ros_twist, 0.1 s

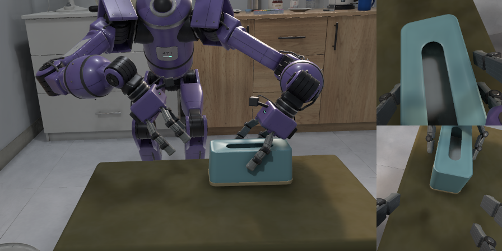R 711 64 119, 3 64 -77, 100 -4 0, 128. L 736 242 63, 1 -59 -80, -100 -1 0, 120. Camera 1707 94 512, -94 -1 -34, 0 100 -4

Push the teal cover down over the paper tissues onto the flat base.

right_twist: {linear: {x: 0.000, y: 0.000, z: 0.000}, angular: {x: 0.00, y: 0.00, z: 0.00}}
right_gripper: {position: 0.128}
left_twist: {linear: {x: 0.000, y: 0.016, z: 0.046}, angular: {x: 0.00, y: 0.00, z: 0.00}}
left_gripper: {position: 0.120}
